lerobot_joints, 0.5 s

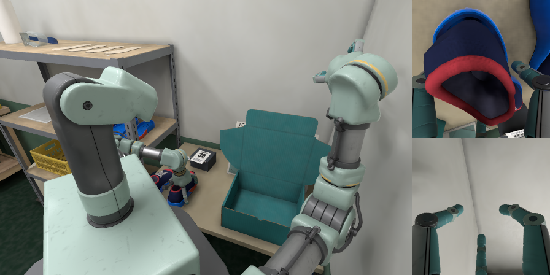R joints 79 -9 -8 99 59 -113 -10, 634 11 667, 84 53 -11, -37 70 61, 75, tips 0 -45 147, 39 23 146, -39 23 146. L joints 11 73 -37 117 74 -87 14, 365 455 30, 19 15 -97, -60 80 0, 122, tips 0 69 147, 59 -35 147, -60 -35 147. Torso joints 491. Base. Camera 24 -274 800, 47 73 -51, 84 -54 -1
{"right_j1.pos": 79.5, "right_j2.pos": -8.9, "right_j3.pos": -8.4, "right_j4.pos": 99.1, "right_j5.pos": 59.3, "right_j6.pos": -112.5, "right_j7.pos": -9.7, "right_grip.pos": 52, "right_thumb_x.pos": 0.0, "right_thumb_y.pos": -45.0, "right_thumb_z.pos": 146.7, "right_index_x.pos": 39.2, "right_index_y.pos": 22.9, "right_index_z.pos": 146.4, "right_middle_x.pos": -39.2, "right_middle_y.pos": 22.9, "right_middle_z.pos": 146.4, "left_j1.pos": 11.3, "left_j2.pos": 73.1, "left_j3.pos": -37.1, "left_j4.pos": 117.4, "left_j5.pos": 74.0, "left_j6.pos": -87.2, "left_j7.pos": 14.2, "left_grip.pos": 86, "left_thumb_x.pos": 0.0, "left_thumb_y.pos": 68.7, "left_thumb_z.pos": 146.5, "left_index_x.pos": 59.4, "left_index_y.pos": -34.6, "left_index_z.pos": 146.7, "left_middle_x.pos": -59.6, "left_middle_y.pos": -34.5, "left_middle_z.pos": 146.6, "t1.pos": 490.8, "forward.pos": 0.0, "left.pos": 0.0, "turn_left.pos": 0.0}

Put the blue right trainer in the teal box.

{"right_j1.pos": 79.5, "right_j2.pos": -8.9, "right_j3.pos": -8.4, "right_j4.pos": 99.1, "right_j5.pos": 59.3, "right_j6.pos": -112.5, "right_j7.pos": -9.7, "right_grip.pos": 53, "right_thumb_x.pos": 0.0, "right_thumb_y.pos": -45.2, "right_thumb_z.pos": 146.9, "right_index_x.pos": 39.4, "right_index_y.pos": 23.1, "right_index_z.pos": 146.4, "right_middle_x.pos": -39.4, "right_middle_y.pos": 23.1, "right_middle_z.pos": 146.4, "left_j1.pos": 11.3, "left_j2.pos": 73.1, "left_j3.pos": -37.1, "left_j4.pos": 117.5, "left_j5.pos": 74.0, "left_j6.pos": -87.2, "left_j7.pos": 14.3, "left_grip.pos": 65, "left_thumb_x.pos": 0.0, "left_thumb_y.pos": 54.7, "left_thumb_z.pos": 146.7, "left_index_x.pos": 46.1, "left_index_y.pos": -26.5, "left_index_z.pos": 146.7, "left_middle_x.pos": -46.2, "left_middle_y.pos": -26.5, "left_middle_z.pos": 146.7, "t1.pos": 490.8, "forward.pos": 0.1, "left.pos": -0.2, "turn_left.pos": 0.0}
